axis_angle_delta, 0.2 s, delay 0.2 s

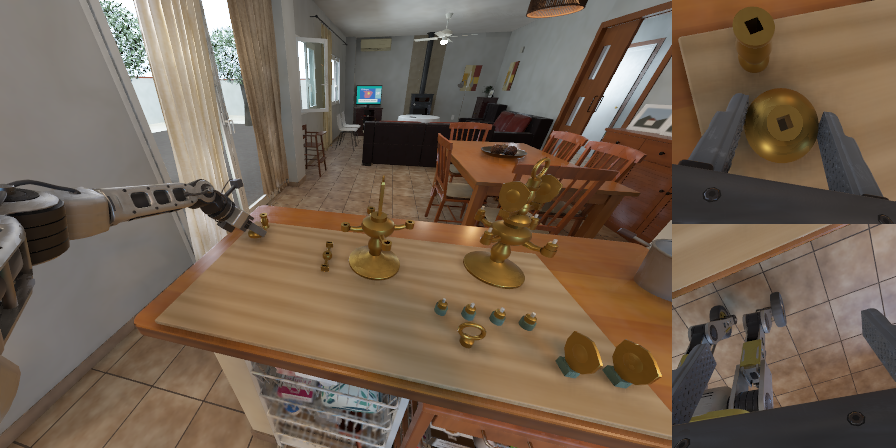R 340 -300 217, 0 0 -100, 0 -100 0, 110. L 599 480 43, 58 -20 -79, -32 -95 0, 52. Base. Head 20 31. Camera 125 32 428, 80 30 -52, 35 -94 0

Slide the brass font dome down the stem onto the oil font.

right position: 0.0 0.0 0.0
left position: 0.7 -6.0 5.7; rotation: 0.00 -0.01 1.00 2.2; gripper: 4.2
base: 0.0 0.0 0.0
